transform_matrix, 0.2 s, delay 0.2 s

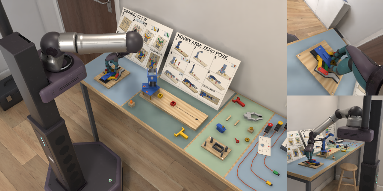R 432 77 53, 0 0 -100, -33 94 0, 15, tips 15 31 124, 24 62 126, 6 61 125, -10 40 62, -21 39 56. Base. Camera -442 -1038 1248, 50 49 -72, 68 -74 -3
matrix: -0.945 -0.327 -0.003 0.432 -0.327 0.945 0.002 0.077 0.002 0.002 -1.000 0.053; gripper: 0.015; thumb: 0.015 0.031 0.124; index: 0.024 0.062 0.126; middle: 0.006 0.061 0.125; ring: -0.010 0.040 0.062; little: -0.021 0.039 0.056
base: 0.000 0.000 0.000

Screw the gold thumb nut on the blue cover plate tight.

matrix: -0.889 0.457 -0.005 0.431 0.457 0.889 0.001 0.078 0.005 -0.001 -1.000 0.052; gripper: 0.001; thumb: 0.016 0.041 0.122; index: 0.023 0.056 0.124; middle: 0.006 0.057 0.124; ring: -0.010 0.041 0.058; little: -0.021 0.039 0.054
